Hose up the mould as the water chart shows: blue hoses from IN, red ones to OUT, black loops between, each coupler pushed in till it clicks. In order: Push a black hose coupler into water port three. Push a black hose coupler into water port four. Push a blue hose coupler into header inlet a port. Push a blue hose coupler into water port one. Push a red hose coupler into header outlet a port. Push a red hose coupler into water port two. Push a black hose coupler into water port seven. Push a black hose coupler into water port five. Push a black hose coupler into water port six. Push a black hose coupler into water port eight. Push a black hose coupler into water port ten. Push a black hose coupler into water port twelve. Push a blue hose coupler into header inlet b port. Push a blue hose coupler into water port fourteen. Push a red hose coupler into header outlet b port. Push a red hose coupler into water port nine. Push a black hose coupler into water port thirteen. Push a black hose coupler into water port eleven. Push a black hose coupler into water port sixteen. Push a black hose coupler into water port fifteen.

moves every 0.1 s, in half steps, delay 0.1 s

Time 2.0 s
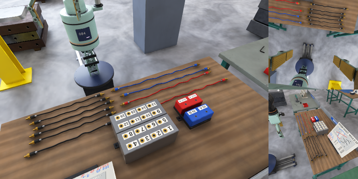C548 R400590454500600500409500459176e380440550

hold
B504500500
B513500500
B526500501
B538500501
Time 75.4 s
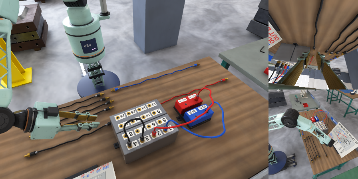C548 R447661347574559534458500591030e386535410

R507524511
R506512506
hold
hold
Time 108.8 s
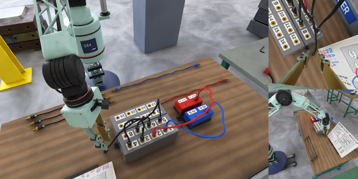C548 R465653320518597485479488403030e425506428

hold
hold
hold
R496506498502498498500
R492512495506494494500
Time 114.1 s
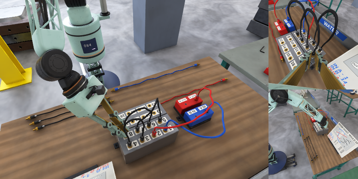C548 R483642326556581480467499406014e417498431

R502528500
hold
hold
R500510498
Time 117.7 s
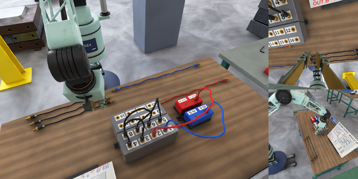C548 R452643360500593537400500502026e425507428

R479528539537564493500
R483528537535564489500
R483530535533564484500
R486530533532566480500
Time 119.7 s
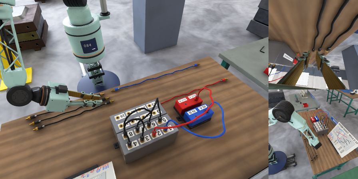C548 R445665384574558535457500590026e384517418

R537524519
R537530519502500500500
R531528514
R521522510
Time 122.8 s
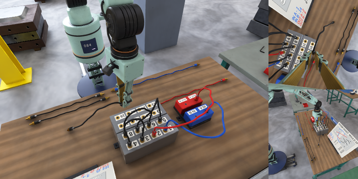C548 R489632355484598490440498580016e455490453

R584508480462502547500
R581516484467502542500
R565522489476502530500
R543522493483500517500
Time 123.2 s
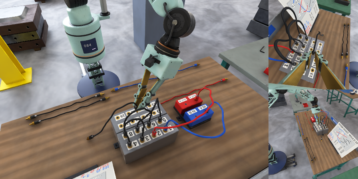C548 R506633351456585471442498582016e479506456

R520520495491498507500
R508514499
hold
hold
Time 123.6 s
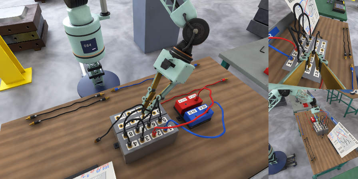C548 R510637351452581466442499581016e483510456

hold
hold
R500506500
R500512500
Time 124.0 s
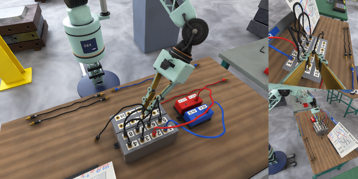C548 R510637351452581466442500581016e483510456

R500516500
R500514500
R500512500
R500512500
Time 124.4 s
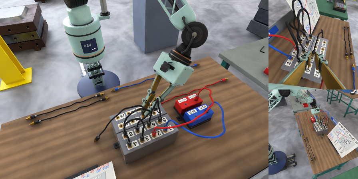C548 R510640351452581466442499581016e484512456

R500514500
R500518500
R500522500
R500520500500500498500
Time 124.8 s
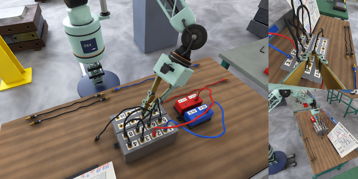C548 R510642351452581466442500581016e484513455

R498524500
R498528500
hold
R500516500
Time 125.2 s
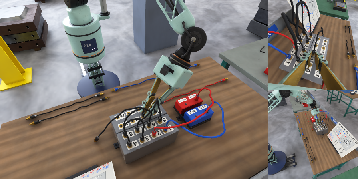C548 R510644351451580465442500581016e485514455

R500508500
R498500500
R498498500
hold
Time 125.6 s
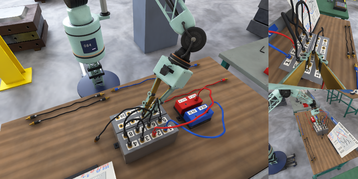C548 R510644351452581466442500581016e484513455

hold
R500498500500500502510
hold
hold
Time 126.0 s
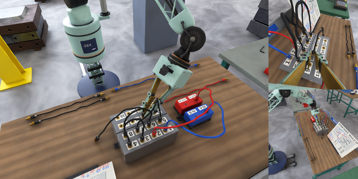C548 R510644351452581466442500581017e484513455

hold
R502500500
R506492504
R509482509502498498500
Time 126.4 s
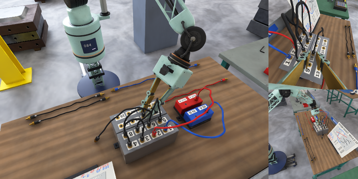C548 R510643351452581466442500581026e484513456

R507470517507492492500
R499464520513486487503
R486464525522476480500
R476472526528470476500
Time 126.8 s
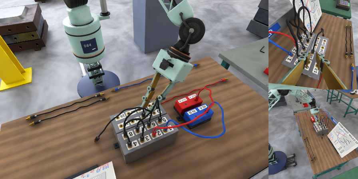C548 R511637354460585467435499576027e477501459

R468478526532468474500
R466486522534466476500
R461492513534462480500
R457494507529460484500
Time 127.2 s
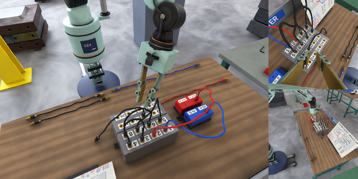C548 R505633359478595477420496560029e465490459

R450502498523454492500
R443506490516448495500
R437510483510444499500
R433512481506442500500
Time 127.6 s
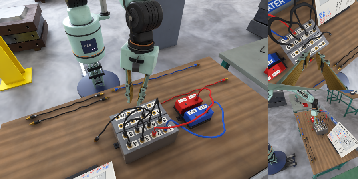C548 R495633359490599487404494528029e453485455

R435514481504440502500
R433514479504440502500
R435512479504442502500
R437512479502442504500
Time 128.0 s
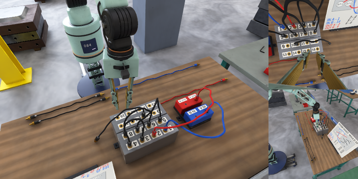C548 R479636354496599487403493477029e441483451

R439512479500442504500
R443512478500442504500
R448514474498444504500
R456516473496444502500
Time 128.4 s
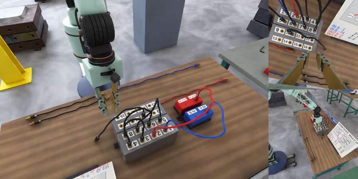C548 R466639349499599487422491438029e432483447

R460518473496446500500
R464518471494448500500
R468520472494448500500
R470520472494452498500
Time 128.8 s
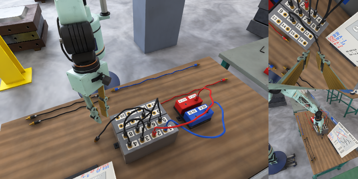C548 R458643343505599484453489412029e425486443

R476524472496462498500
R482530473496470498500
R490534475496482498500
R494534479498492500500
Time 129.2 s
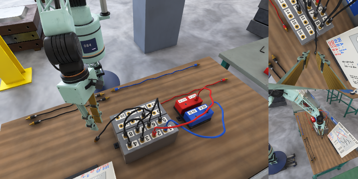C548 R453649337511598485479487403029e421491437

R499524486
R501516490498500500500
hold
hold
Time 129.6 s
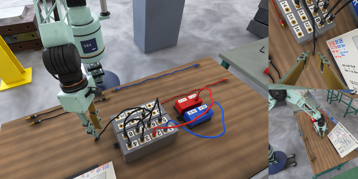C548 R453654334511598485481487403029e421495435

hold
R500500500
hold
hold
R498504498504494500500
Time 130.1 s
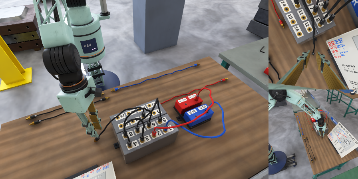C548 R453654334511598484481486403029e421494435

R496508496508486501500
R493520491512476501500
R493528489516470503500
R493536489516472503500
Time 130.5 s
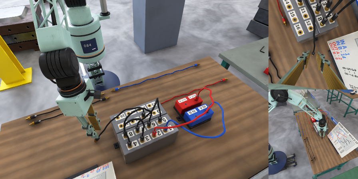C548 R452656333512599492493493400029e420502429

R495540492512478503500
R496538496
R498534498500496500500
R498522502
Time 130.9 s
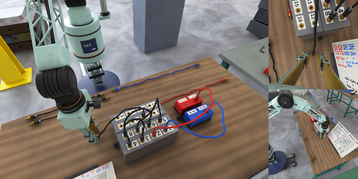C548 R451664332510599501507500400029e421512424

R500512500500500500470
R500504500
hold
hold
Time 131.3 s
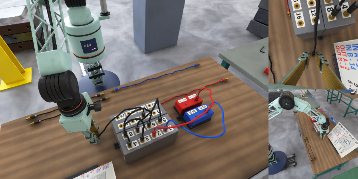C548 R451667332510599501507501400017e421512423

hold
hold
R500492500
R502480500
R508460501500502496500
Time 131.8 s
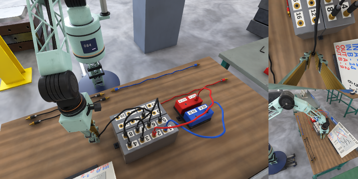C548 R451666332510599501507500400016e421511424

R516444501501504490500
R532428506502510478500
R547420512502514468500
R563414515501518458500
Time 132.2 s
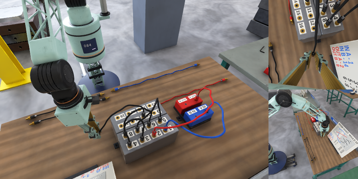C548 R456653333520598500501499400016e418502429

R573416515501522454500
R575428516499518454500
R571446513499510460500
R556474508500504470500
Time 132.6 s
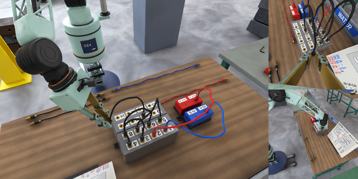C548 R471636336546588494488500401016e414492435

R538498505499500480500
R520514501
R508514501500500494500
R502508500
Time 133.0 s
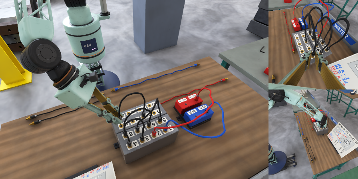C548 R478636337556583493487501401016e413493434

hold
hold
R500506500498500498500
R500514500496502496500
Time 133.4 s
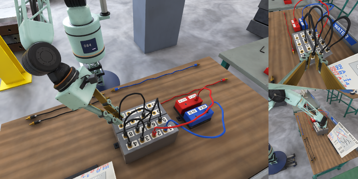C548 R478636337557582493487501401016e413494434

R498516500
R500514500
R500512500
R502514500
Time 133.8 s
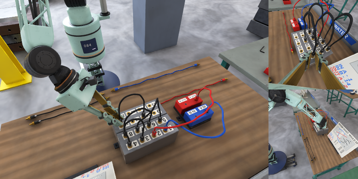C548 R478639337558581492486500401016e413495433

R500516500500500500500
R502520500
R502522500
R500520500
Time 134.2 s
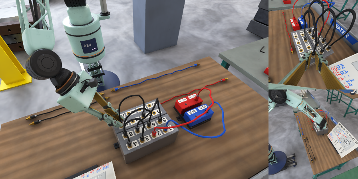C548 R478642337559580492486500401016e413496432

R502526500
R502528500
hold
hold
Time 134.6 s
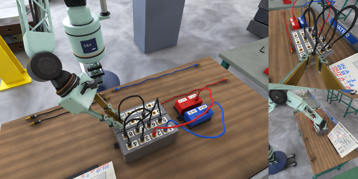C548 R478644337559580492486500401016e413498431

R502506500
R502496500
hold
hold
